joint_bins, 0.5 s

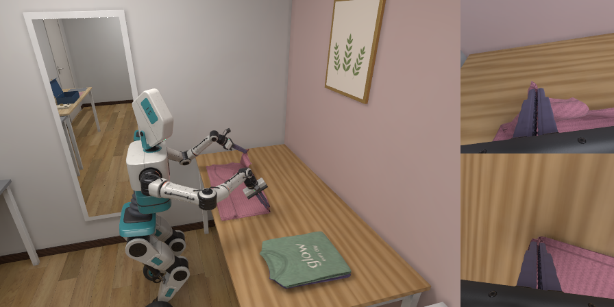R joints 85 37 -87 80 66 -69 137, 667 -225 54, 48 0 -87, -87 0 -48, 4. L joints 45 29 -19 101 22 -80 23, 681 281 169, 83 0 -55, 1 -100 0, 4. Torso joints 278. Base. Camera 173 -1545 1050, 19 88 -43, 97 -23 -3

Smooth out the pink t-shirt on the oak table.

122 152 118 179 85 144 172 3 78 145 142 187 121 128 145 4 128 128 128 128
